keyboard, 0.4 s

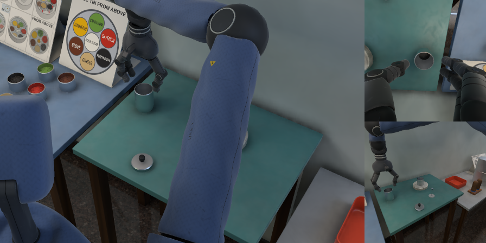R -110 1036 1200, -1 100 0, -85 -1 53, 77, tips 0 -50 177, 15 49 178, -15 49 178. Base. Camera 1150, 1 71 70, 100 -1 0

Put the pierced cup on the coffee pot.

> d5 f18 s1 x12 thumb 0 6 0 index 0 -6 1 middle 0 -6 0
